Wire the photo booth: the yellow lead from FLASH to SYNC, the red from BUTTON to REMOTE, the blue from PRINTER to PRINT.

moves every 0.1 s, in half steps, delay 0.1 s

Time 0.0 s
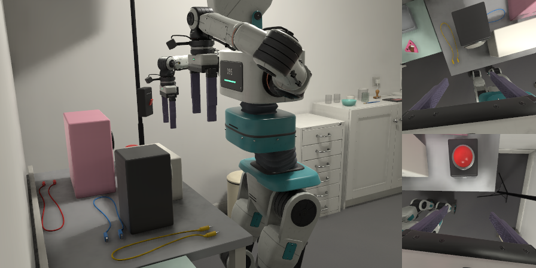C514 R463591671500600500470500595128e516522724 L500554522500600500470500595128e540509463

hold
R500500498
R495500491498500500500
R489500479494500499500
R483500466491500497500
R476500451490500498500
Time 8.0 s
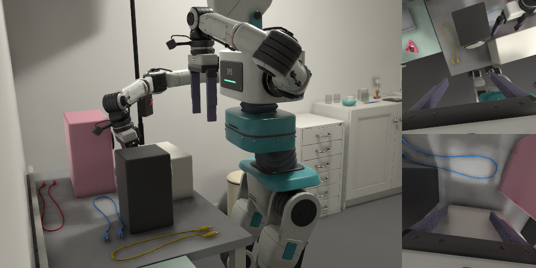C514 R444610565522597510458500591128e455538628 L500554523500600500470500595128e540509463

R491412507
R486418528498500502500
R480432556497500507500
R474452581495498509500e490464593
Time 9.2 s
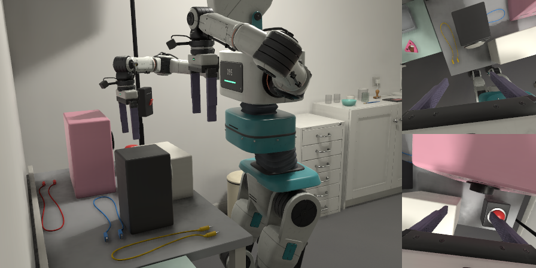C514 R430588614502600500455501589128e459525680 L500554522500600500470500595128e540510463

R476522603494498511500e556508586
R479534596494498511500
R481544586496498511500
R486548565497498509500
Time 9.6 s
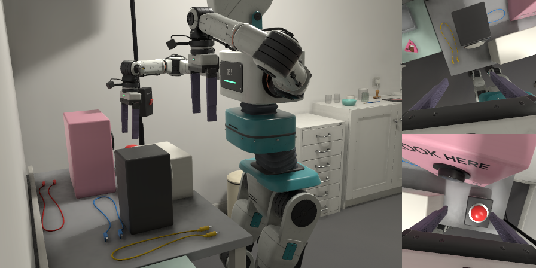C514 R425593636492600495454501589128e471528700 L500554523500600500470500595128e540510463

R492542542497500507500
R497528523
R498516510500500502500
R499508504
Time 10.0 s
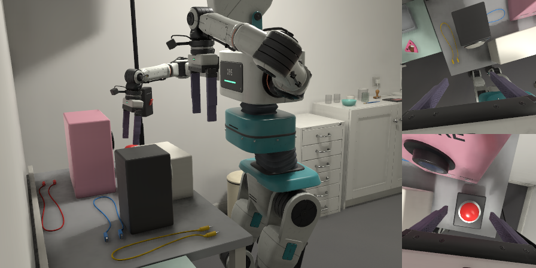C514 R423601645488599493453501588128e479531707 L500554523500600500470500595128e540510463

hold
hold
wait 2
R500516500
R500534500
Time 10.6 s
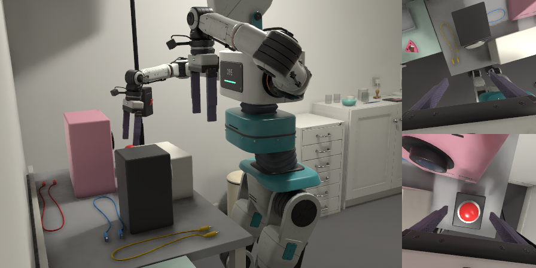C514 R423602645488599493453500588128e479531708 L500554522500600500470500595128e540510463

R500552500
R500560500
R500556500
R500548500
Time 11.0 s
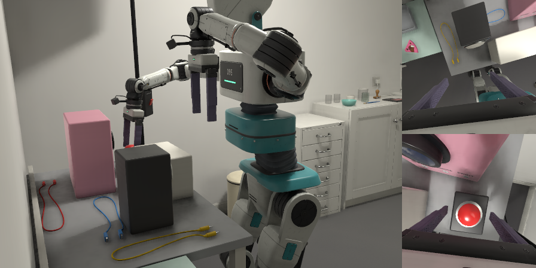C514 R423612645488599493453500588128e479534707 L500554523500600500470500595128e540510463

R500540500
R500534500
R500522500
R500510500
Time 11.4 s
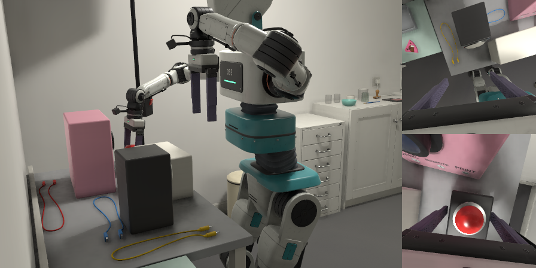C514 R423622645488599493453500588128e478537706 L500554523500600500470500595128e540510463

R500504500
hold
hold
R500500500500500500464
hold
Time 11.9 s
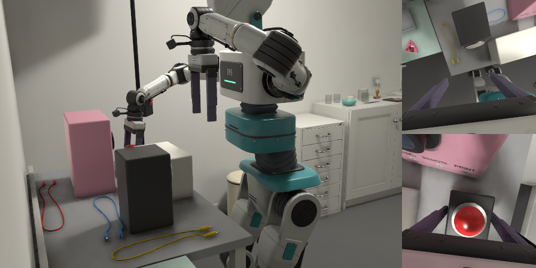C514 R423623645488599493453500588128e478537706 L500554523500600500470500595128e540510463

hold
hold
R502500498
hold
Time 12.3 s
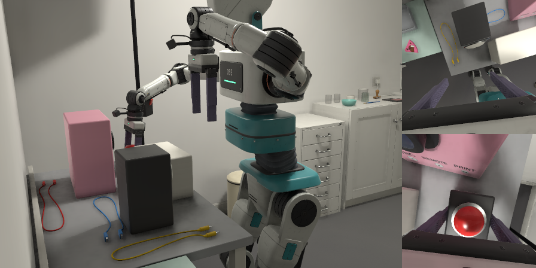C514 R423623645488599493453500588110e478537706 L500554523500600500470500595128e540510463

R504500499
R511500504
R520500511
R529498520
R532498523
R530498522
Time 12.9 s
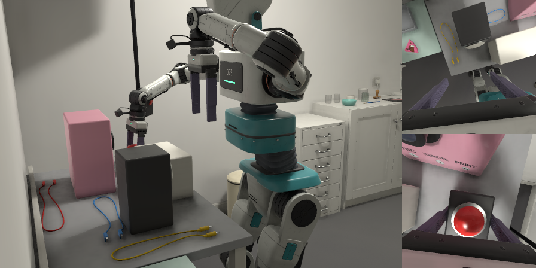C514 R426623647487599493453500588110e480537708 L500554522500600500470500595128e540510463

R527498520
R523498517
R514498512
R507498507
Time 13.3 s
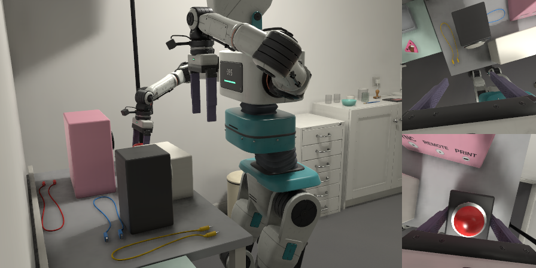C514 R431623650487599493453500588110e485536712 L500554522500600500470500595128e540510463

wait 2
R502500502500500500518
R500498498
R500484498
R500462498
R498430498
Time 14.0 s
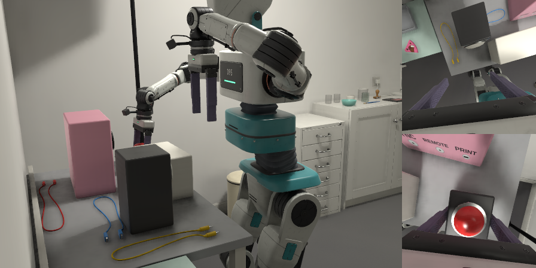C514 R432623651488599493453500588110e485536712 L500554523500600500470500595128e540510463

R502422502500500500495e509478509
R499420504e507478505
R497418507500504498467
R498422514500512498500
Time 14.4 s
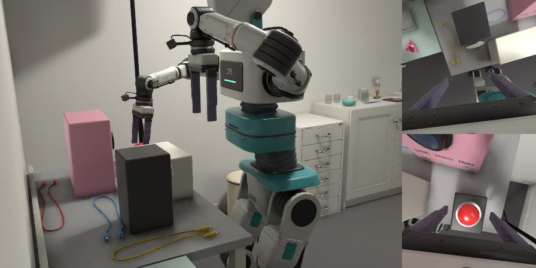C514 R432606651487599493453500588128e488532714 L500554523500600500470500595128e540509463

R497428523500520498460
R495444523500520500479
R495462521502518500493
R498480514502512498500
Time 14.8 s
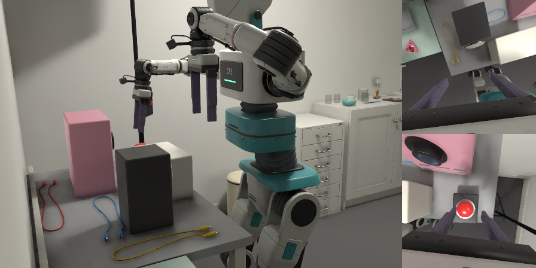C514 R431591655487599494464501593075e490530715 L500554523500600500470500595128e540509463

R499492506500506498500
R498496502500502500500
hold
hold
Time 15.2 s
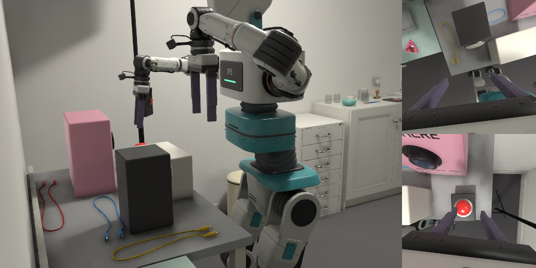C514 R431588657487599495470501595071e490529715 L500554523500600500470500595128e540509463

hold
B500500505
B500500519
B500500536
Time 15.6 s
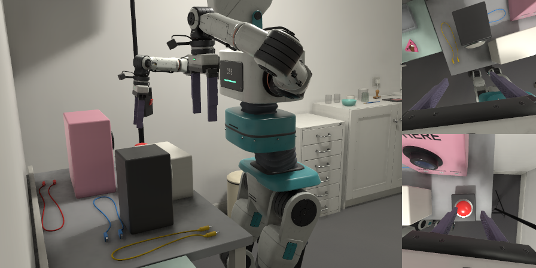C514 R430588655487599495469501595071e489529715 L501554522500600500469500595128e541509463

R499500496 L502500498 B500500549
B500500554
B500500549
B500500536
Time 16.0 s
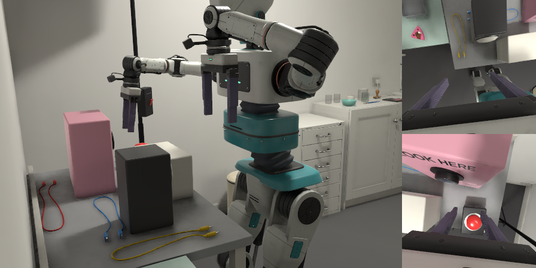C514 R422588635488599493455501589071e473529704 L513554514500600500455500589128e559509462

B500500517
R499500504 L498500502
hold
R500500502
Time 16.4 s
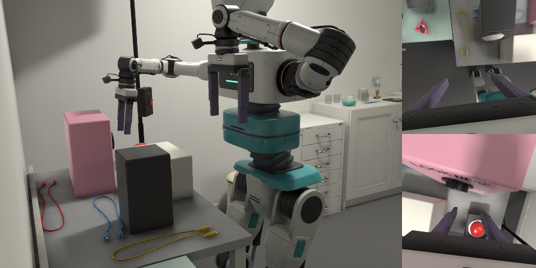C514 R420588629488599493451500587071e466529698 L517554512500600500451500587128e568509462

hold
hold
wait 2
L498500502
L498500512504500501500
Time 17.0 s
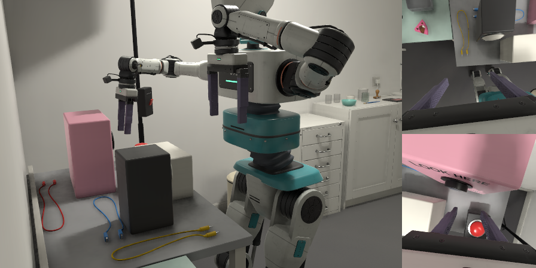C514 R421588629488599493451501587071e467529698 L516554512500600500451500587128e568509462

L494502529510502500500
L493502544516502500500e494496501
L489500558522502501500e494492503
L488496577529502502500e490494504
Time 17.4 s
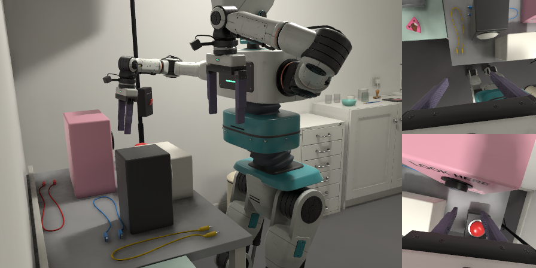C514 R421588629488599493451501587071e467529698 L515554518500600507452494587128e566509462

L488490591535500501500e486494504
L488484603540498498500e485494504
L485474614544496497500e483492505
L485462622550492496500e481492507
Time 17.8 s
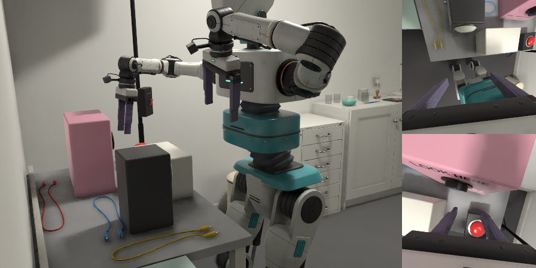C514 R421588629488599493451500587071e467529698 L513553537500595532452472583128e563507463

L483450626554488494500e481492507
L477438625555484491500e479494507
L470426620559480489500e477494510
L461416613559476487500e477492510
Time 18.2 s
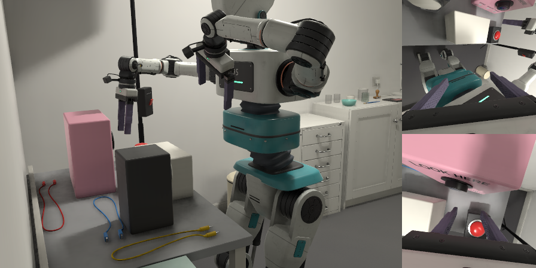C514 R421588629488599493451500587071e467529698 L509542565500576565443447563128e558505466

L449408601558470483500e476490512
L436408585557466479500e476492512
L423412567555462477500e476492512
L410418548553458476500e476492514
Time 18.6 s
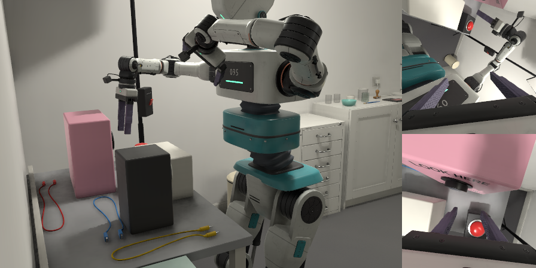C514 R421588629488599493451500587071e467529698 L498523587491543590426437523128e552502469

L399430530548454472500e474494514
L392446511544452471500e476494514
L390464495540450471500e476492516
L390482481534448472500
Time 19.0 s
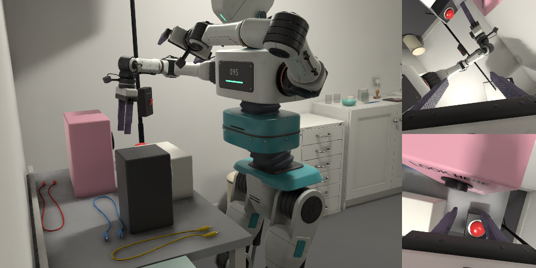C514 R421588629488599493451500587071e467529698 L477508595466514593414454476128e546499472

L396498468528450471500
L404514458524452472500
L413524451518454475500e482492515
L427532449514456475500e484494515
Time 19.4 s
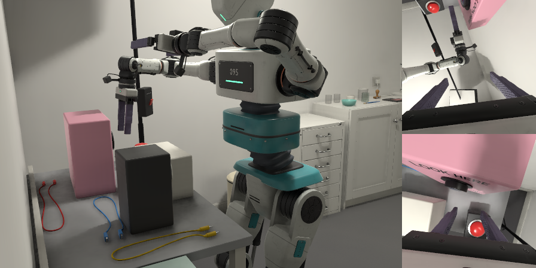C514 R421588629488599493451500587071e467529698 L454507589436506576424482438128e541497476

L439536449511460478500e486492514
L452538451507464481500e488492512
L463534457506470485500
L474530464504476487500
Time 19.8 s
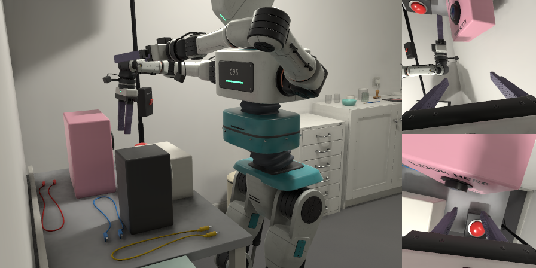C514 R421588629488599493451501587071e467529698 L440515578417513555445500417128e538496479

L481524471502482490500
L489516481501488494500
L495510491499492496500
hold
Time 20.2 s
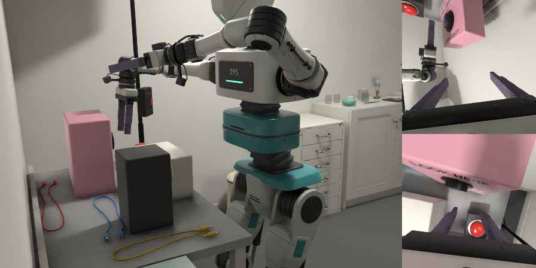C514 R421588629488599493451501587071e467529698 L436520571412518543457505410128e537495481

L500500500500500500500
hold
hold
L510510486497496494486
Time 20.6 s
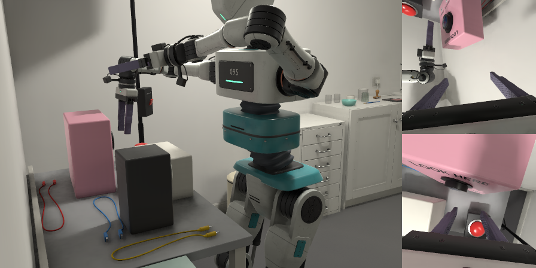C514 R421588629488599493451501587071e467529698 L436521571411519542459506409128e536495481

L522526470494494485473
L535544452490490475500
L547560436489484467460
L551568427488482461467
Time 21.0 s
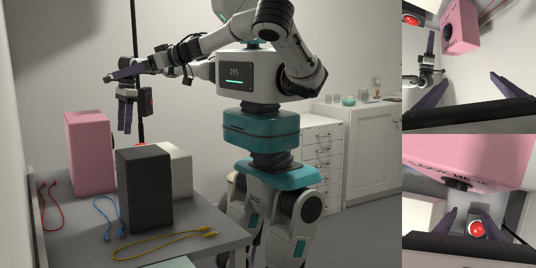C514 R421588629488599493451501587071e467529698 L440526565412530536463506407120e543489481

L553570425488482459475e560446519
L555568427490482459500e551458516
L557568426491482457486e540470512
L557568426493482457500
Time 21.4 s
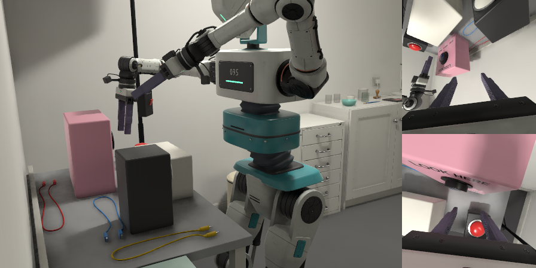C514 R421588629488599493451501587071e467529698 L452541548421557522478506403073e556478484

L559568426494482459486
L561568426495482458500
L562568428497482456487e505516483
L560566430499482458500e501518484
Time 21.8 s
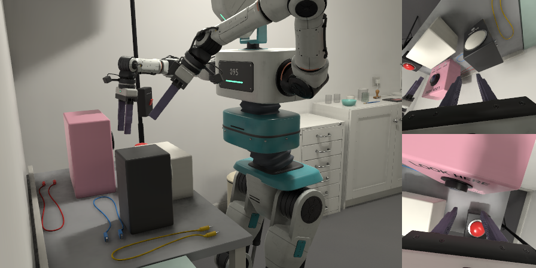C514 R421588629488599493451501587071e467529698 L465556532440580509494507400045e561479481

L560564430499482458500e498534472
L562562430501482457500e495544466
L562564432504482459500e492550465
L559568436506482459500e489556465
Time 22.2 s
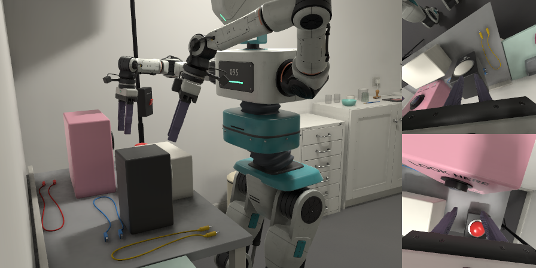C514 R421588629488599493451501587071e467529698 L478570516468595504510507401032e561486475

L557572440507482456500e485564466
L553578449510482458500e474562476
L546584458510482458500e467564481
L538590470512482460500
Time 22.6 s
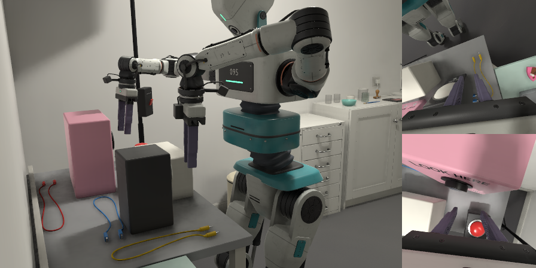C514 R421588629488599493451501587071e467529698 L491586503499600508525508404032e558499468

L528594484512484462500e450572494
L516590498511486468500e445574500
L505582509510488474500e449564508
L500564510507490483500e455544513
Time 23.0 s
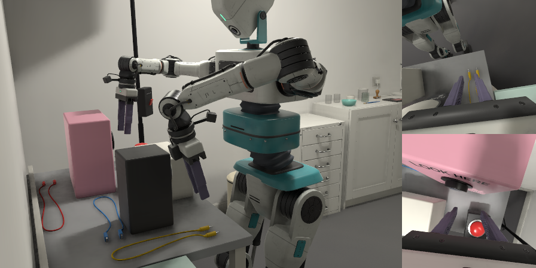C514 R421588629488599493451500587071e467529698 L498606499526595519539507408032e547515466

L499544508504494489500e471528511
L499524506e488518504
L498510502502498498500e492508503
L498504500e494502503
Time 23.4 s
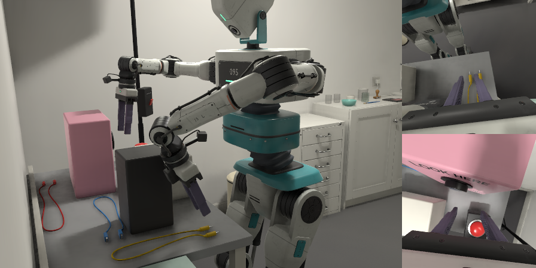C514 R421588629488599493451500587071e467529698 L498617501534591524545507411032e540523468

hold
hold
hold
hold
L500516502
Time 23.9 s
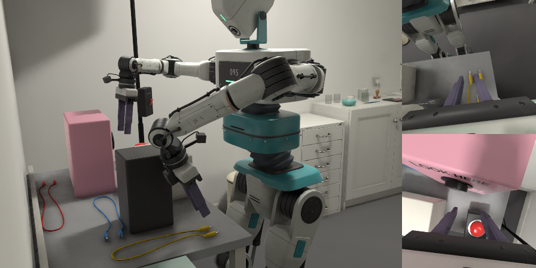C514 R421588629488599493451501587071e467529698 L497617501535590525545507411032e540523469

L500532502
L500540502
L500542502
L500540500
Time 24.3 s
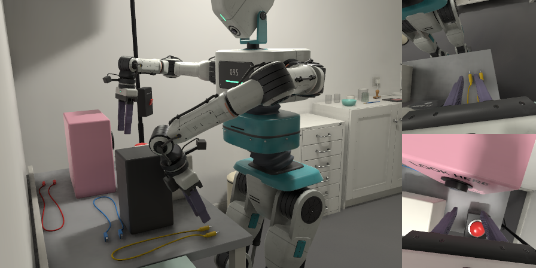C514 R421588629488599493451501587071e467529698 L497623502535590525545507411032e538527469

L500532500
Re500500502 L500520500e502520500
L498510500e508516497
L500504500
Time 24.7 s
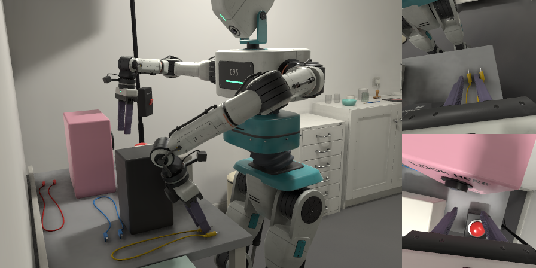C514 R421588629488599493451501587071e467529698 L497630502535590525545507411032e538532469

hold
hold
L500500500500500500468
hold
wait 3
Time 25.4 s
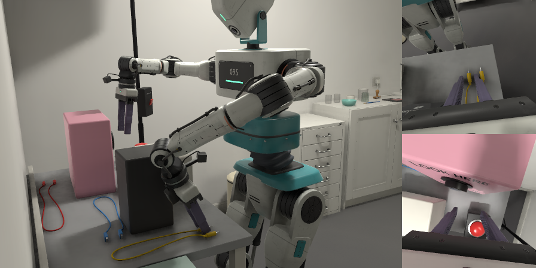C514 R421588629488599493451501587071e467530698 L497630502535590525545507411032e538533469

hold
hold
hold
L500482500
L500460500
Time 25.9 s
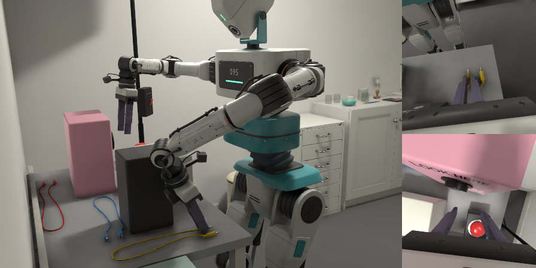C514 R421588629488599493451501587071e467530698 L497630502535590525545507411010e538533469

L498442502498488500500
L499436506500474500500
L497456509500460500500e532474485
L498480510500448498500e536484484
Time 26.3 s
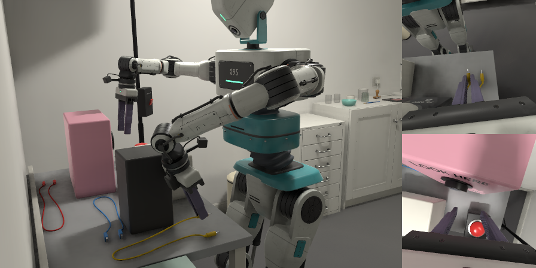C514 R421588629488599493451501587071e467530698 L497619502532591528554507416010e542527467

L496494511500442498500e538494484
L493498509500442498500e544498483
L496500511502442498500e540496486
L495500509502442500500
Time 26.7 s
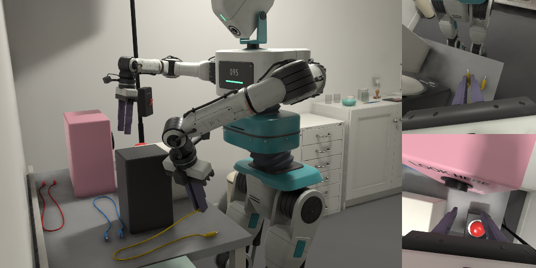C514 R421588629488599493451501587071e467530698 L496616505519591538584506445010e551525463

L493500507500442500500
L493500507500442498500
L495500507500442498500
L495500507500442498500
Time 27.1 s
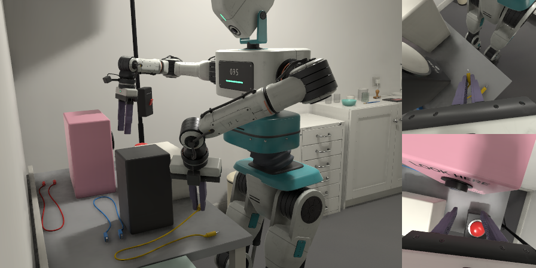C514 R421588629488599493451501587071e467530698 L495616507501590543599505487010e560524460

L495498505502442498500
L494498503502442500500e538504496
L492500503500442500500e538512496
L495500505500442498500e530512497
